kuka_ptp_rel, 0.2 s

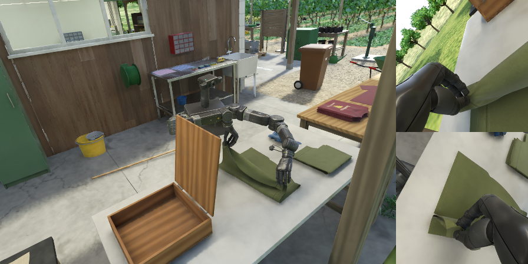R joints 121 13 -88 101 114 -81 -8, 363 38 180, 5 -42 -90, -11 90 -43, 0, tips 15 35 125, 21 50 125, 7 50 126, -13 48 122, -28 49 109. L joints 92 41 -80 63 111 -43 -45, 710 213 78, 29 -16 -94, -58 76 -31, 0, tips 16 -39 125, 21 -54 125, 5 -51 127, -13 -47 121, -28 -48 110. Torso joints 186. Base. Camera 1585 -449 982, -86 21 -47, 28 95 -9

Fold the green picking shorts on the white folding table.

R: PTP_REL {A1 -0.06, A2 0.40, A3 0.04, A4 0.27, A5 0.00, A6 0.03, A7 -0.12}
L: PTP_REL {A1 0.15, A2 -0.19, A3 -0.18, A4 0.02, A5 -0.23, A6 0.07, A7 0.32}
SET_base({forward -11.1, left 33.0, turn_left 0.00})
